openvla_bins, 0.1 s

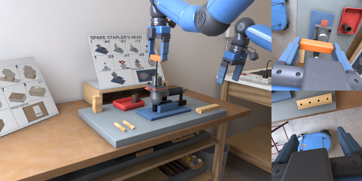R 401 -50 1025, -13 90 42, 84 -13 53, 94. L 89 -140 975, -2 96 27, -54 -24 81, 75. Base. Camera 419, 2 -96 -27

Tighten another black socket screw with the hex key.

128 128 128 128 128 128 255 123 125 129 128 116 125 176 128 128 128
